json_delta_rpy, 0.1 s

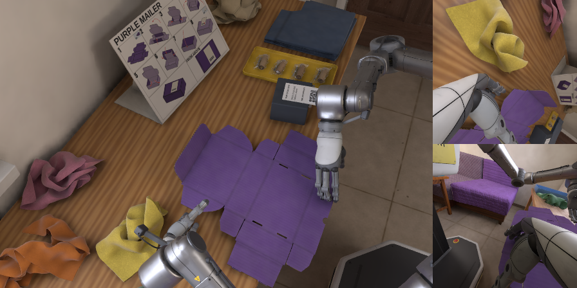R 365 -34 787, -35 0 -94, 1 100 0, 104, tips 9 -10 133, 25 113 135, 6 113 135, -11 113 131. L 663 263 867, -10 -99 -4, -37 0 93, 104, tips 9 10 133, 25 -109 136, 6 -112 135, -11 -113 132. Base. Camera 364 771 1832, 27 -58 -77, -91 -41 -1

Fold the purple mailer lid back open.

{"right": {"position": {"x": -0.1, "y": 0.2, "z": -0.5}}, "left": {"position": {"x": -0.4, "y": -8.8, "z": -0.6}}}
